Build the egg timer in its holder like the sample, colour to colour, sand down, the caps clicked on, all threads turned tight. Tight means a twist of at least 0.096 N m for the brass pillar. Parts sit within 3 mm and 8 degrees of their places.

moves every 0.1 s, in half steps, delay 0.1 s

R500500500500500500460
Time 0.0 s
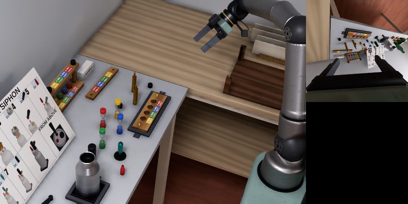C541 R563768642431566470513471405110e629704576

R492504499511492501460
R476510497530480503460
R461516495546466504465
R450520491561454505500
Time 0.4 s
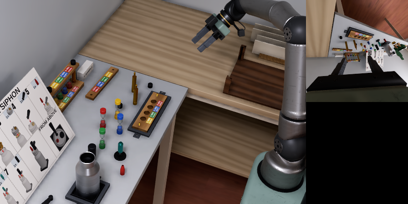C541 R559770642433570474524486404050e628704576

R445522492566446505500
R442524492568444501500
R441524494565442498500
R441522491564440497500
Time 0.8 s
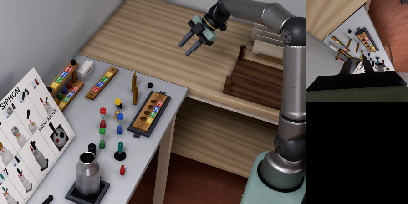C541 R547775640441579485560531426035e625703573

R444524494564438494500
R444524494561436491500
R442522492559434488500
R442522492557434486500
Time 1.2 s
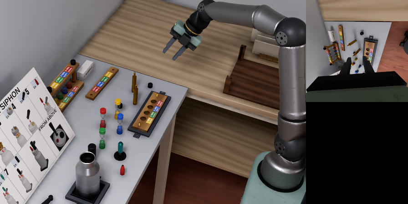C541 R534780639450587498586549484035e621704573

R442522492556434485500
R444524494554432482500
R445526495552432478500
R446528497550434475500
